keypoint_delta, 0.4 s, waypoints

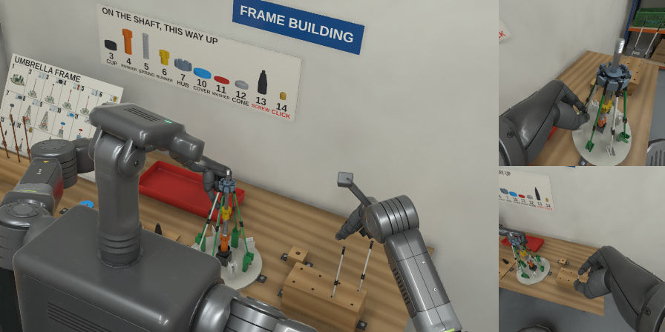R 244 866 972, -43 87 26, 52 0 86, 5, tips 15 33 124, 15 61 126, 6 43 74, -10 40 66, -22 39 60. L -5 1075 1289, 20 87 -45, -91 -1 -42, 0, tips 15 -36 125, 17 -51 125, 6 -45 64, -10 -43 57, -22 -41 52. Base. Camera 1247, 4 59 80, 100 -6 0

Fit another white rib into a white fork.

R500500500503500504498500497t500499500i500500500m500500500r500500500l500500499 L500505501t502490497i501502498m500500500r500500500l500500500 B500500500
